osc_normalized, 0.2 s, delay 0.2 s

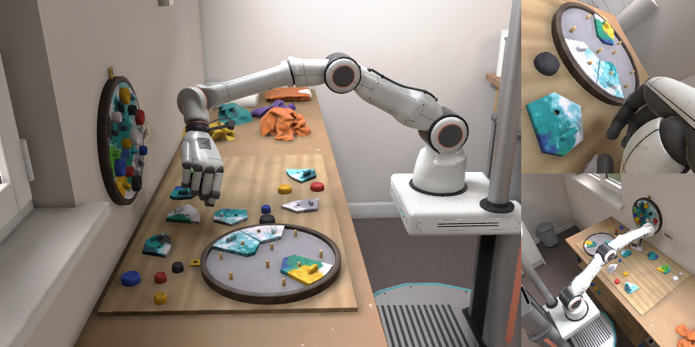R 749 211 66, 21 13 -97, -42 91 4, 11, tips 25 43 154, 25 90 157, 9 61 105, -14 57 93, -31 56 84. Base. Camera 511 1525 679, 6 -93 -37, -100 -4 -4

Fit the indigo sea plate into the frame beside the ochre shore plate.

[0.176, -0.310, -0.007, 0.004, -0.045, -0.197, 0.84, 0.000, 0.000, 0.000, 0.000, 0.000, 0.000, 0.000, 0.000, 0.000, 0.000, 0.000, 0.000, 0.000, 0.000, 0.000, 0.000, 0.000, 0.000]
